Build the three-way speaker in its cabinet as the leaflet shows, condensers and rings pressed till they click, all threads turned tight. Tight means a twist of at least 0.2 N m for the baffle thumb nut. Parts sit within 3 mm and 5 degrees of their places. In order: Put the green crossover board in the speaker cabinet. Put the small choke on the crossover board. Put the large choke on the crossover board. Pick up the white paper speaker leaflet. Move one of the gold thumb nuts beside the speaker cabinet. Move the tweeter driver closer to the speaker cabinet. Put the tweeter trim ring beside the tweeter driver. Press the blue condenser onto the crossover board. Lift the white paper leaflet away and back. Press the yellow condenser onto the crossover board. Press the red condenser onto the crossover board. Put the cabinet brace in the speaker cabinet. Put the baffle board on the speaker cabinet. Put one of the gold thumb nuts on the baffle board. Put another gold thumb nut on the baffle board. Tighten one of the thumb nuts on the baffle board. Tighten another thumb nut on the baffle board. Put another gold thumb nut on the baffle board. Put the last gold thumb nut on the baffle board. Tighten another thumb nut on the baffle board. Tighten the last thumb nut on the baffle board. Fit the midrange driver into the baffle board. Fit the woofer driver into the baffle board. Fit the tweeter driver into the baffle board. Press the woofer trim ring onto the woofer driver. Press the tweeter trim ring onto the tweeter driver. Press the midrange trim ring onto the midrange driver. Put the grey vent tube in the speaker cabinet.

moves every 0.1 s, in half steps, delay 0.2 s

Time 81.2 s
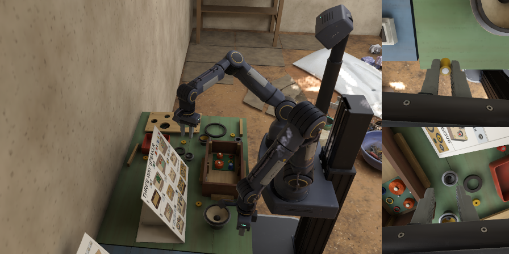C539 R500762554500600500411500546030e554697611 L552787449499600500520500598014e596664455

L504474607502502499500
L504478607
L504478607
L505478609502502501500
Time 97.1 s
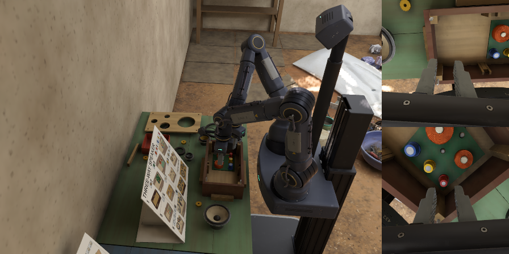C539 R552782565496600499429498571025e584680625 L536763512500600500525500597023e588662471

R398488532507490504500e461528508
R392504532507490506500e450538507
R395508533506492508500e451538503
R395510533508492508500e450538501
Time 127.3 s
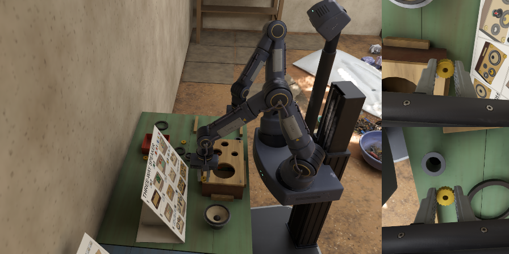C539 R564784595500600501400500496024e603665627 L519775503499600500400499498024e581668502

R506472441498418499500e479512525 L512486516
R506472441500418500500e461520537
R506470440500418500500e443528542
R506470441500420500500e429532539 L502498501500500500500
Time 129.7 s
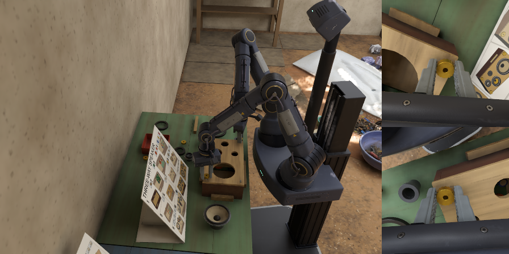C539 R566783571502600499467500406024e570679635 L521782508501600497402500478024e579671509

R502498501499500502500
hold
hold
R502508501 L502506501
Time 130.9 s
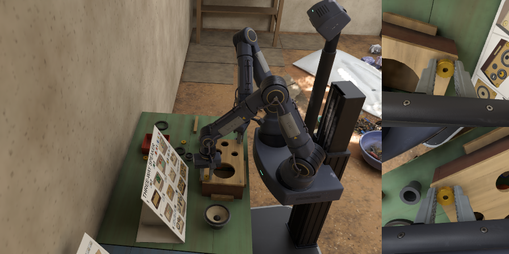C539 R566784570500600500439500421024e571677631 L521784508500600500401500511024e577671503

R502502501500608500500 L502502501501612498500
R502502501498608499500 L502502501500610500500
R504502501498606499500e512488485 L502502501500608500500
R504502501500606500500 L502502501500608500500
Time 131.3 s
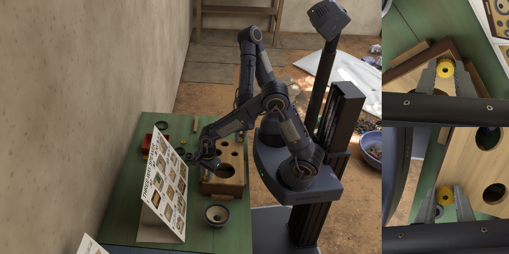C539 R565784570500600500401500489024e576672627 L521784508500600500440500580024e576671494

R504502501500608500500 L502502501500610500500
R504502501500606500500 L502502501500610500500
R504502501500608500500 L502502501500610500500
R504502501498608499500 L502502501500610500500
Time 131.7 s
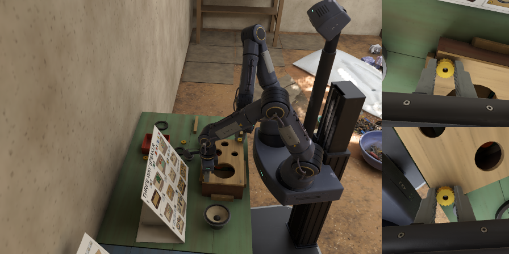C539 R565784570499600500422499563024e578669624 L521784508500600500517500599024e575672486

R506502502498608499500 L502502501500612500500
R506502502498608499500 L502502501500610500500
R506502500498608499500e502496492 L502502501500610500500
R506502500498608499500 L502500499500612500500
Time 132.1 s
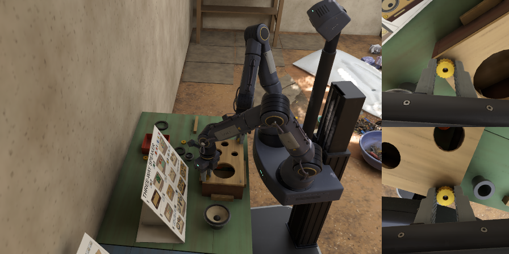C539 R565784571499600500490500599024e581667621 L521784508500600500583500556024e574675479

R506502500499606498500 L502500499500610500500
R504502499498608499500 L501500498500610500500
R504502499498608499500 L500500500500608500500
R504502499498608499500 L500500500500610500500
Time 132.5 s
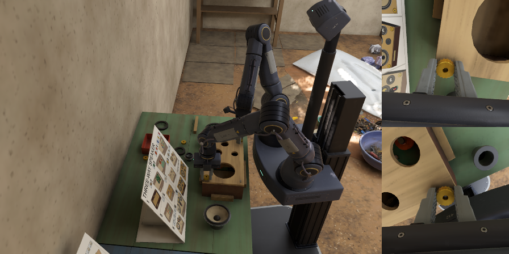C539 R565784571499600500564500577024e583666619 L521784508500600500597500477024e572677473

R505502497498606499500 L500500500500608500500
R505502497498604499500 L500500500500604500500
R505502497498576499500 L500500500500576500500
R503502497498546499500 L500500500499546502500
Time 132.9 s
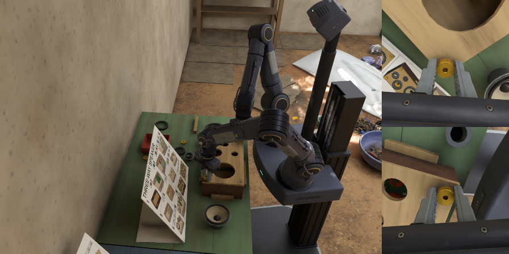C539 R565784571500600501600500508024e585665616 L521784508500600500550500414024e571681467

R503502497498534499500 L500500500499534502500
R503502497498532501500 L500500500500532500500
R503502497498532501500e510496486 L500500500500530500500
R505502497498532499500e521488468 L500500500500532500500
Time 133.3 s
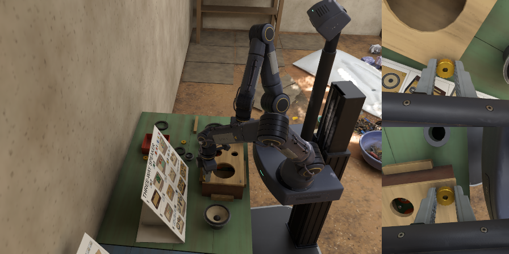C539 R565784571500600500598501478024e585664615 L521784508500600500522500402024e570682465

R503502497500528500500 L500500500500528500500
R503502497500516500500
L500500500499504502500
hold
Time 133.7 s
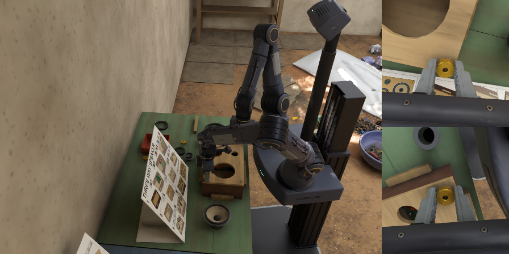C539 R566784571500600501592501461024e589662610 L521784508501600500503500400024e570683464

hold
R502502499498500499510 L500500500500498500510
R502502499498500499508 L500500500500498500508
hold
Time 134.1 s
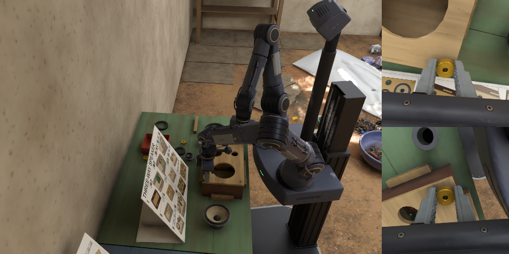C539 R566784571500600500592500460024e589662610 L521784508500600500503500400024e570683464

hold
hold
hold
R502498499500488500500 L502500501500488500500
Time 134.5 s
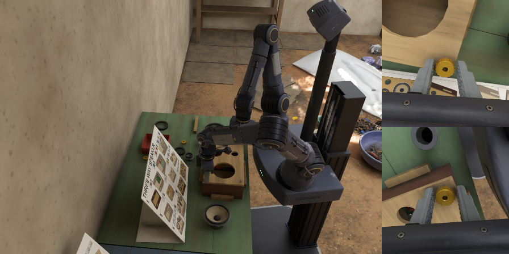C539 R566785571500600500592500460032e589662610 L521784508500600500503500400032e570683464

R502498499500448500500 L502500501500448500500
R502500501499412502500 L502498501500410500500
R501500502499398502500 L502498501499396502500
R502500501500394500500 L502498501499396502500
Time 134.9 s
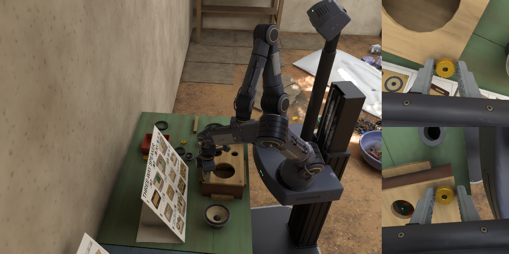C539 R566785570500600500600500495032e589663611 L521784508500600500539500408032e570682466

R500498500502396501500 L502498501500396500500
R502498501502394501500 L502500499500394500500
R502500501500394500500 L502500501500396500500
R502500501500396500500 L502498501500398500500
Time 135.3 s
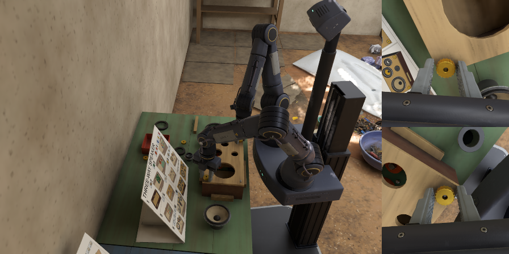C539 R566784571499600500573500568032e587663613 L521784508500600500593500463032e572678472

R502500501500396500500 L502498501500396500500
R502500501502394501500 L502498501500394500500
R502500501502394501500 L502498501500394500500
R502498499500396500500 L502498499500396500500
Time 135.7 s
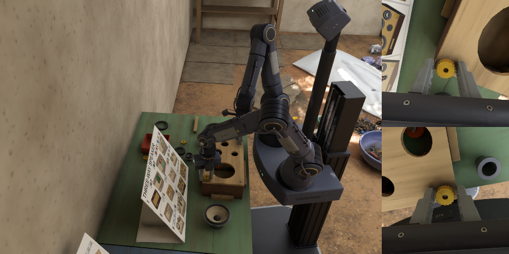C539 R566785571500600500503500600032e586664615 L521784508500600500592500540032e573675478

R502498499500394500500 L502500499500394500500
R500500500500394500500 L502500501500394500500
R500500500500394500500 L502500501500396500500
R502498501502396501500 L502498501500396500500
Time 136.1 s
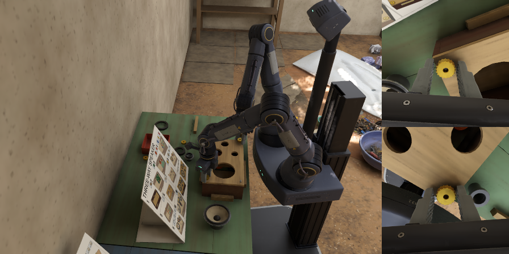C539 R566785571500600500430500572032e584665617 L521784508500600500536500593032e574673484

R504498501502396501500 L502498501500396500500
R502500501500394500500 L502498501500396500500
R502500501500394500500 L502500501500396500500
R502500501499394502500 L502500499500394500500
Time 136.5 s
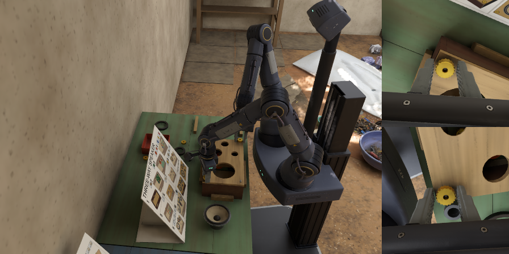C539 R566785571500600500400500501032e583666618 L521784508500600500460500591032e575672491

R502498499499394502500 L502498499500396500500
R502498499502394501500 L502498501499396502500
R500500500502394501500 L502500501499394502500
R502500501500396500500 L502500501500396500500
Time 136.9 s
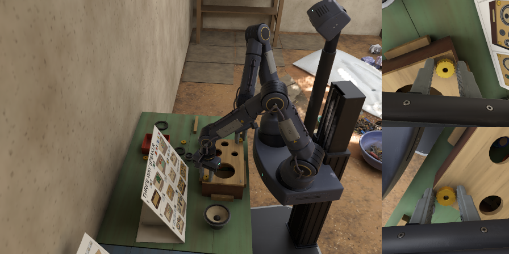C539 R566784571500600500430500429032e581667620 L521784508500600500406500535032e577671500

R502498501500394500500 L502498499500396500500
R502498501500392500500 L502498499500394500500
R502500499500396500500 L502500501500396500500
R502500499499410502500 L500500500500408500500
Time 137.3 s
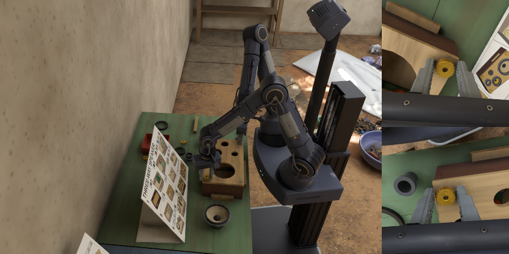C539 R566784571500600500502500400032e579669623 L521784508500600500409500458032e578671509

R502500501499448502500 L502498499500448500500
L502498499
R501498498500498500500
R501498498
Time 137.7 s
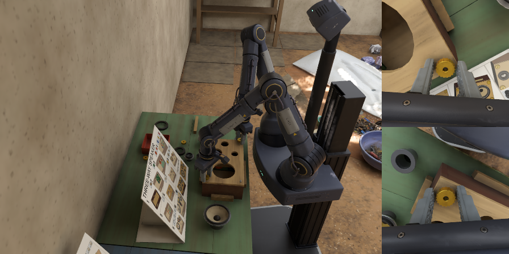C539 R566785571499600499543500410032e578670625 L521784508500600500435500424032e578672514

hold
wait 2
R502500499
hold
hold
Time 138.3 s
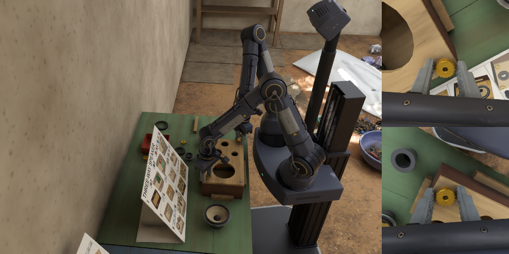C539 R566785571500600499543500410032e577670625 L521784508500600500435500424032e578672514

R502498499502500501468 L502498499500500500468
hold
R502498499500500500500
hold
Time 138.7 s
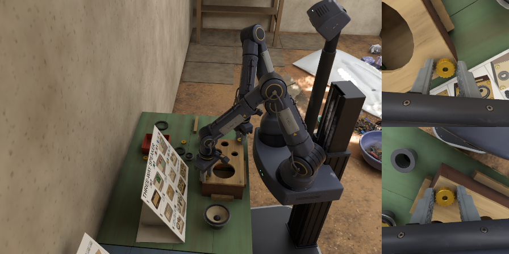C539 R566785570499600500543500410032e577670624 L521784508500600500435500424032e578672514

R502500499
hold
R502500499500502500500
R502500499500532500500 L502500501500530500500
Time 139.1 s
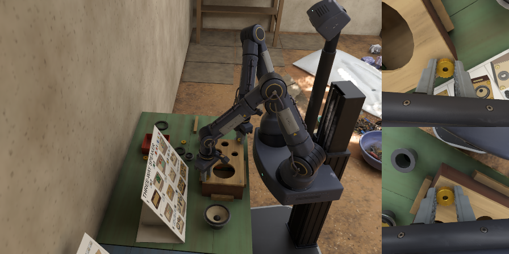C539 R566785571500600500543500410024e577670624 L521784508500600500435500424023e578672514

R502500499500574500500 L502500501500574500500
R502500499498598499500 L502500501500598500500
R502500499498606499500 L502500501500606500500
R502500499500604500500 L502500499500606500500
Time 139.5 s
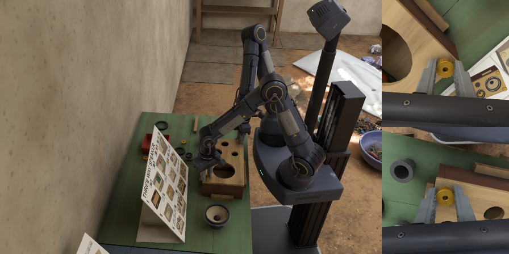C539 R566785571500600500498500400024e579669623 L521784508500600500408500460023e578671509

R502500499500606500500 L502500499500606500500
R502500499498606499500 L502500501500606500500
R502500499498606499500 L500500500500606500500
R502500501500604500500 L500500500500602500500
